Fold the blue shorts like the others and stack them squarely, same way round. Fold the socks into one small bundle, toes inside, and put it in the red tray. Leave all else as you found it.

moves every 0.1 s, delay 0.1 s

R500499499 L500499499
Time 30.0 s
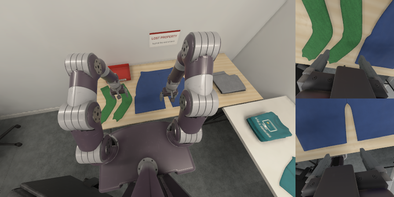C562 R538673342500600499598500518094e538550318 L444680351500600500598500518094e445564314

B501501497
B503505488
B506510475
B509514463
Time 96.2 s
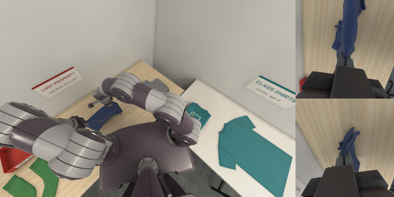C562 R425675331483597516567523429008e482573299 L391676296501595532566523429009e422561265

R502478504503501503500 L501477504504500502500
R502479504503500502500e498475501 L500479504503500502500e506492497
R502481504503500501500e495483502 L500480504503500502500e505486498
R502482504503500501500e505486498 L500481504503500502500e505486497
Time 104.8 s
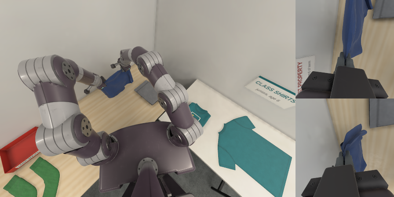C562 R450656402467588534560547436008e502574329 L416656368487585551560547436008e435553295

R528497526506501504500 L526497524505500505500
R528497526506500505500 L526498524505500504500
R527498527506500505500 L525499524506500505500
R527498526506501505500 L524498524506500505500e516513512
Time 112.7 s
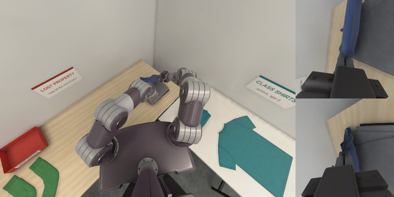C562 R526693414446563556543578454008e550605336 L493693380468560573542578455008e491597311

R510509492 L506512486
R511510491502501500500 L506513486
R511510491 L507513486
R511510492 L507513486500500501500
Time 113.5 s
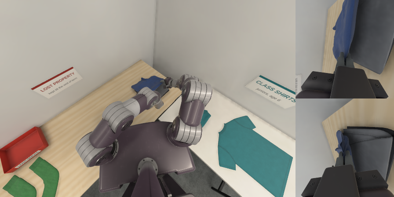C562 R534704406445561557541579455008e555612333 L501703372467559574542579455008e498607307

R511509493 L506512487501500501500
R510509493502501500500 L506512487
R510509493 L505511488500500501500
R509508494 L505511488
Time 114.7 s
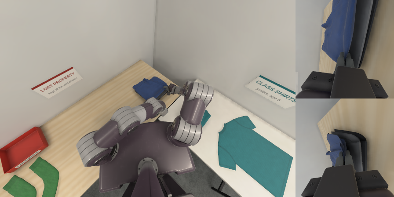C562 R542715397444559558540581457008e562622329 L509714364466556575540581457008e504620300

L497501496499499500500
hold
hold
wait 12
R504499500 L499501494
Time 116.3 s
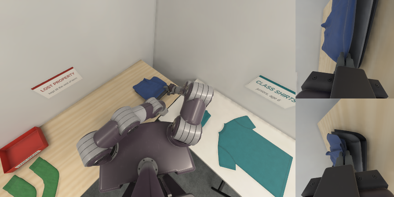C562 R543715397444559558540581457008e562622329 L509714364466557575540581457008e505620300

R506499497 L501502492
R506499497 L501502491
R506499498 L501501492500500501504
R504498499
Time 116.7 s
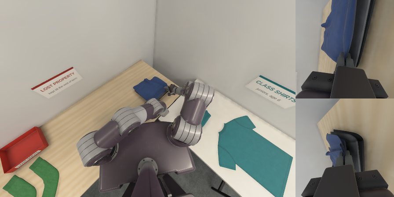C562 R544715396444559558540581457008e563622329 L511715362466557575540581457008e505621299

R503497500501501500506 L498501495500500500510
R501496502 L497500496500500500505
R498497501501500500511 L498497499500500500507
R497495501 L497495501
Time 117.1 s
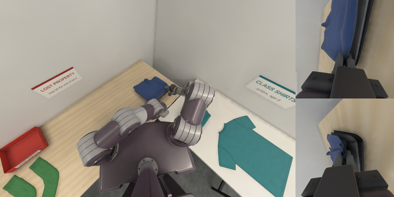C562 R545715396444559559540581457025e563622328 L510715361466556575540581457014e506621298

R497494501500500500507 L497494501500500500508
R498494501 L497495500
R499496499500500499500 L499497499499500499500
R501497496 L502497497
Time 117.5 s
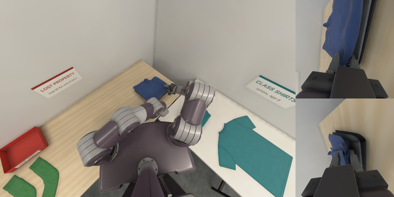C562 R544713397444559559540581457032e563620329 L510713362466557575540581457033e505619299

R503497495499500499500 L504497495499499499500
R506498492498500499500 L506498492
R508499490 L507498491499500499500
R509498490499500498500 L508498490
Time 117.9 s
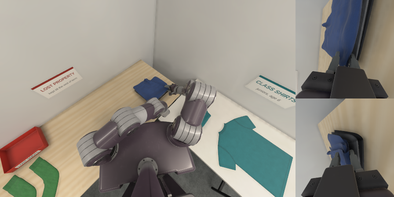C562 R546713394445561558541580456032e564618328 L512713360466559574541580456033e506617298

R508498490 L508498490499500499500
R505498493 L505499493499500499500
hold
R500499499 L500499499e503498502
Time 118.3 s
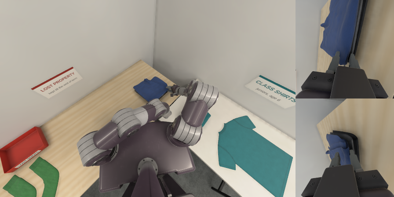C562 R549712392446562557542579455032e566617327 L515712357467560573542578455033e508616296

R502499496499500499500 L503499496e505497500
R507498492 L506499491499500499500
R508497490499500499500 L508497490
R507497490499500499503 L507497491499500499503
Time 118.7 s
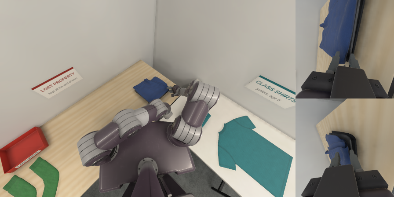C562 R552712389447563557543578454032e567616326 L517712354467561572543578454033e510616295

R506496493498500498500 L506496493498500498500
R504495494497500497500 L504495494497500497500
R503492495497500497500 L503493495497500497500
R503490495497500497500 L503490495497500496500
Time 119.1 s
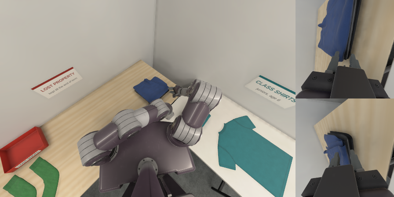C562 R554711387449566554546575452035e568613325 L520711352469564570545575451036e511613294

R502488495496500497500 L502488495496500496500
R502488496496500496500 L502488497496500497500
R501492498 L501492498
R500496499
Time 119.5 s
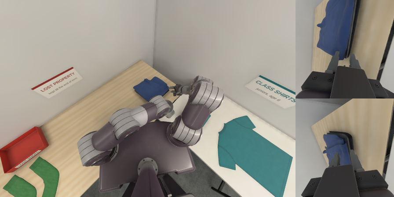C562 R556706385452572551549570448035e567605325 L521706351473569567549570447036e510605295

hold
hold
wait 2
R498499499
R497499499 L499499500
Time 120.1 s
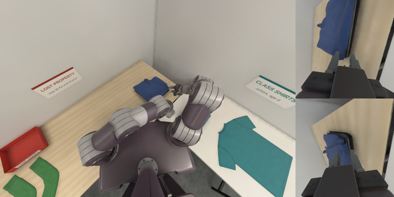C562 R556706385452572551549570448035e567605324 L521706350473569567549570447036e510605294

hold
hold
hold
R498494499 L495495498500500499503
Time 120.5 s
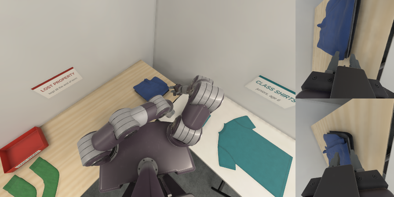C562 R555706385452572551549570448035e567605324 L521706351473569567549570447036e510605295

R497491499500500500496 L491491497500500499505
R495489500 L489489496500500499500
R494489501500500500496 L489488495499500499503
R493488502 L488488496499501499500
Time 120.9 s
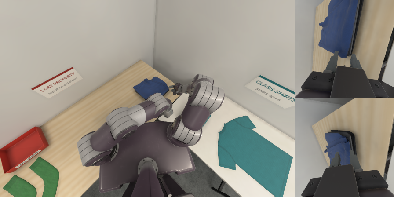C562 R554703386452572551549570448028e566602324 L518703350474570567550569447044e509600295

R491488502499500500497 L487488496500501499503
R490488503 L486487495500500499500
R489489503500500499497 L486487495500500498504
R487491503 L485488495
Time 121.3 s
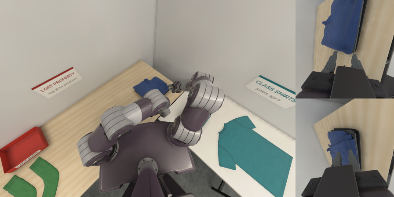C562 R550698387453572550549569447022e563598324 L512697348476571566550567446051e506593295

R486493504500500500496 L483488495500500499504
R484496504 L483488496499500499500
R482497506500500499500 L482489495499501499504
R477498507 L481491495500501498500
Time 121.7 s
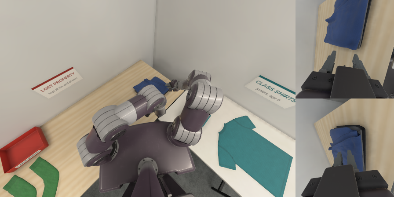C562 R544696390453573550550568447018e559595325 L505692347478572566551566445059e501586295

R472499508499500500495 L480492495500500498504
R467499509499500500500 L479494494499500499500
R463499511499500499497 L478495494499500499505
R459500513 L476496494498499499500
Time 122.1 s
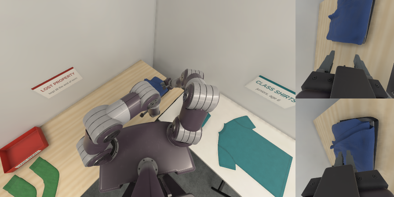C562 R532696394454574549550567446010e552595327 L497690344481573565552564444068e496581295

R457500514 L474496494498499499505
R456500514500500500500 L473497495498499499500
R457500515500500499497 L472497494498499499504
R459501514499500499500 L471498493498498499500
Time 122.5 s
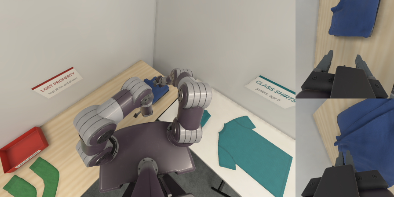C562 R513697401455575548551566445003e541597331 L486688342481576563554561442077e489577297

R462501514499500499495 L471498494498498499505
R468501514 L471498495498499500500
R473502514 L472498495498499500505
R477506513 L473498495498499499500
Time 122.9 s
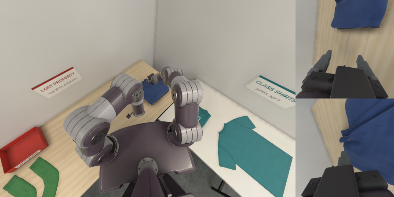C562 R498698407456577547552564444000e531600335 L473688340481578560556559441087e481574299

R480510513e493509506 L475498495498499499505e478496501
R483514512e489518513 L477498496498499499500e488498500
R485517511 L480498497498498499500
R489515509 L483499498498499499500
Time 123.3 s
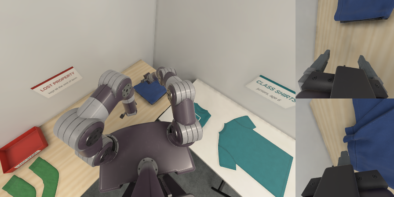C562 R490703413456577547552564444000e525606340 L463686339482580557558556441092e472572300

R494513506 L485500498498500498500
R499509505 L487499499498500498500
R503506505 L489498499498501497500
R507504506500500500500 L490499499498501497500
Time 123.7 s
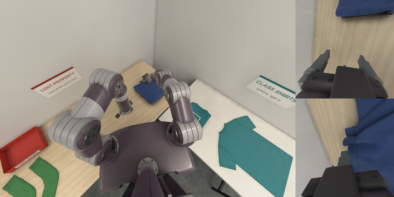C562 R487709416456576547552564444000e523613342 L456687339484582554559552439092e465570301

R509503508 L491499499498501497500
R510503509 L492499498497501497500
R509503508 L492499499498501497500
R508503506 L493499499498501498500
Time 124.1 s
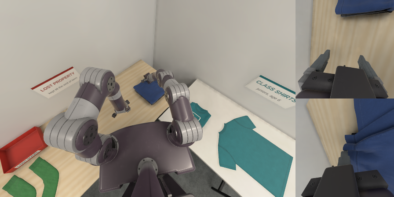C562 R491711420456577547552564444000e525617344 L452686339489585551561547436092e458569301

R507503505 L494499499498502498500
R505504504 L495500499498501497500
R504504503 L495500499498501498500
R503505502 L496499500499501498500
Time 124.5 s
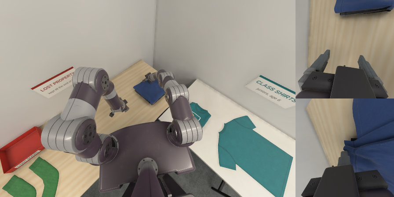C562 R494713423456577547552564444000e527620346 L450687339493587549561542433092e453568301

R503505501 L497499500499501498500
R503505500 L498499500499501498500
R502504501 L498499500499501498500
R501503500 L499499499499500499500
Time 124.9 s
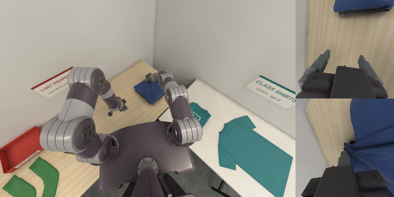C562 R495715424456577547552564444000e528623346 L449686339497588547561539431092e450567301

hold
hold
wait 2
R501499499 L501500499
hold
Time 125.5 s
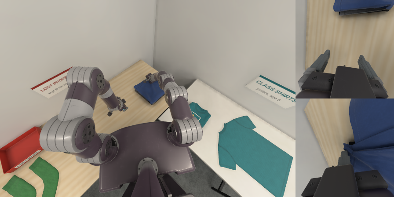C562 R495716424456576547552564444000e528625346 L448686339497588547561539431092e449567301

hold
hold
R501500498
R501501499
hold
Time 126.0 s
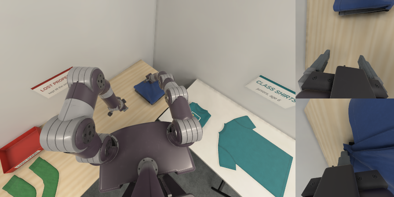C562 R495716424456576547552564444000e529625346 L449687339497588547561539431092e450567301

R500500499
hold
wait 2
R501499499500500500510
R501498498500500500506e500501499 Le500501495
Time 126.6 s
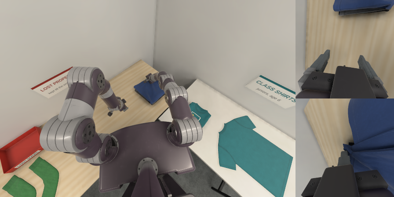C562 R495717424456576547552564444000e529625346 L449687339497588547561539431092e450567301

R500496498500500500506e500499499
R501491497e500491501 L501499499
R502485496500500500505
R503481494
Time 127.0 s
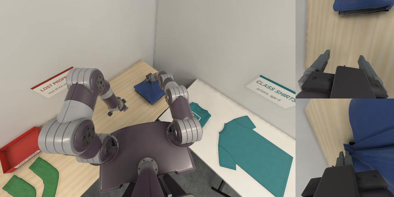C562 R496715424456576547552564444006e529624346 L449687339497588547561539431092e450567300

R504478493500500500504
R504475493
R504475492500499500505
R505478491
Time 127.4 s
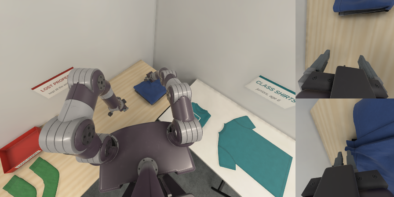C562 R497707422456576547552565444015e530613345 L449687339497588547561539431092e450568301

R505481491500500499508
R506484490500497496500
R506487489499493493508
R506488488499492491500
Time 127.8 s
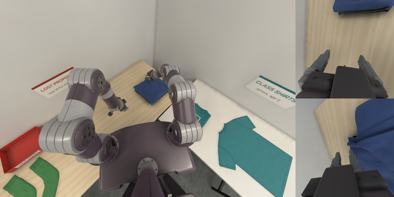C562 R499699418457577547555563446028e531604343 L449687339497588547561539431092e450568301

R507489487500492491508
R507489486500492491500
R508489485499492490508
R508489483499492490500
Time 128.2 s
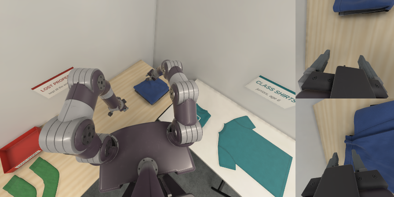C562 R502694413462583541569555453044e531595342 L449687339497588547561539431092e450568301

R508490482499492491509
R508491481500492491500
R509491480500492491508
R510492479499492490500
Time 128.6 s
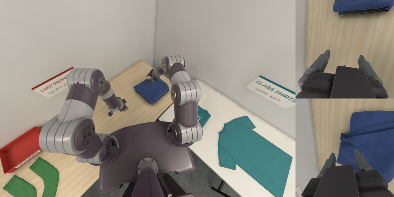C562 R506690406469588537581544461061e530586340 L449687339497588547561539431092e450568301

R510493478499492490508
R510493478499492491500
R510494477499492491508
R511495476500492491500
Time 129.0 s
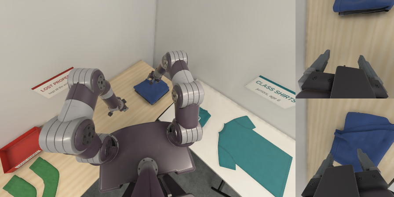C562 R510687397478592533590532472077e530577337 L449687339497588547561539431092e450568301

R512496474500492490509
R512497473499492490500
R511497475499493491500
R507499484499496495500
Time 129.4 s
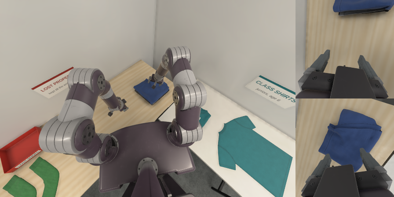C562 R515685387487594531597519483094e529570333 L449687339497588547561539431092e450568301

hold
hold
hold
hold
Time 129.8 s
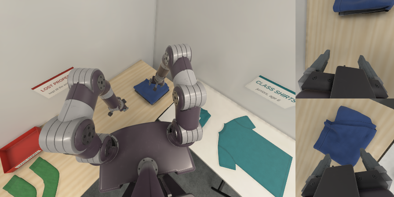C562 R517684383490595529598514487094e529568333 L449687339497588547561539431092e450568301

hold
hold
R501500498
hold
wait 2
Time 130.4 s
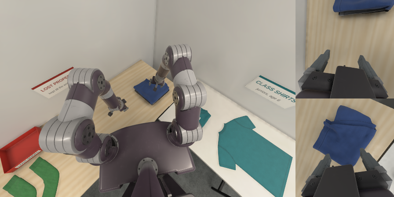C562 R517685383490595529598514487094e529569333 L449687339497588547561539431092e450568301

hold
B500504504
B500511511
B499519519
B498527527
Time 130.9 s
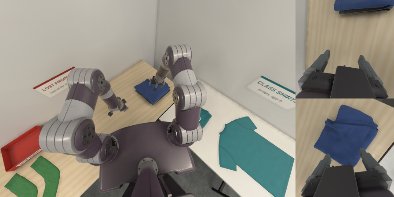C562 R517685383490595529598515487094e527569332 L448687339497588547561539431092e448568301

B498534534
B497541541
B496547548
L499499499 B496552553
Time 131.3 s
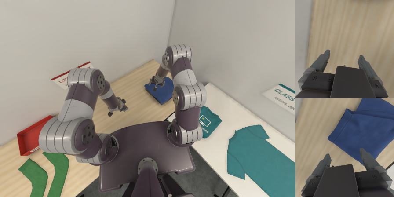C562 R517685382490595529598515487094e528568332 L448687339497588547561539431092e449568301

B495557558
B494562563
B494565566
B494567568
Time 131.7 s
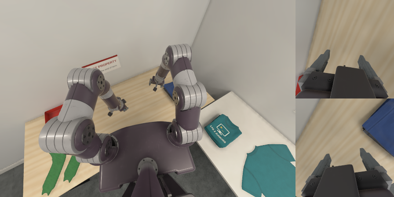C562 R517685382490595529598515486094e528568332 L448687339497588547561539431092e449568300

B493569571
B493570571
B493570571
B493569570
